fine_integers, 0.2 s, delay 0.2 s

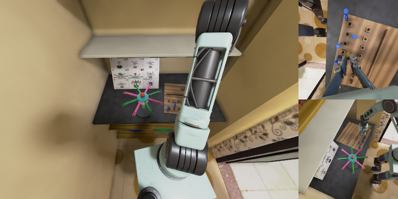R 385 -274 105, 0 0 -100, 98 19 0, 13. Camera -8 119 752, 59 -13 -80, -22 -98 0
38462,-27400,10535,19918,24250,42,1255

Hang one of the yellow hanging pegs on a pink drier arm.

38553,-27282,14618,19913,24244,47,878
